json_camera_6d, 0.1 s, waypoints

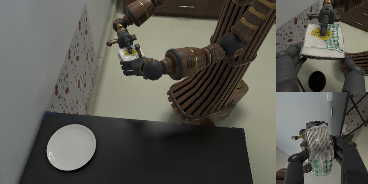R -35 -178 1130, 27 76 -59, 4 60 80, 27, tips 0 -22 144, 23 22 147, 0 23 146, -23 22 146. L -11 -129 1089, -29 -21 93, 93 -30 22, 98, tips 0 59 146, 23 -56 146, 0 -57 147, -23 -52 147. Camera 1713, 1 -58 -82
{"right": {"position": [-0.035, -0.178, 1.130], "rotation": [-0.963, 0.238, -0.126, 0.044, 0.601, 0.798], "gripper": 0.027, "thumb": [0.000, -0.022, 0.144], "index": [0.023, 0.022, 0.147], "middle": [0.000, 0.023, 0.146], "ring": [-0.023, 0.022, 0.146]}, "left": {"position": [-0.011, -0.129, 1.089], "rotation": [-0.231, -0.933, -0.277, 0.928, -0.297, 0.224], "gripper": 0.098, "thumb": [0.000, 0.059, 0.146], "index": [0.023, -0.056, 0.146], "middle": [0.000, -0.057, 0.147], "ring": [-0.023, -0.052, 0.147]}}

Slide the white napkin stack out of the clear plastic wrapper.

{"right": {"position": [-0.034, -0.176, 1.128], "rotation": [-0.962, 0.236, -0.134, 0.036, 0.600, 0.799], "gripper": 0.013, "thumb": [0.000, -0.006, 0.139], "index": [0.023, 0.012, 0.144], "middle": [0.000, 0.014, 0.144], "ring": [-0.023, 0.013, 0.144]}, "left": {"position": [-0.011, -0.129, 1.089], "rotation": [-0.217, -0.935, -0.280, 0.931, -0.284, 0.227], "gripper": 0.075, "thumb": [0.000, 0.047, 0.146], "index": [0.023, -0.045, 0.147], "middle": [0.000, -0.045, 0.147], "ring": [-0.023, -0.045, 0.147]}}
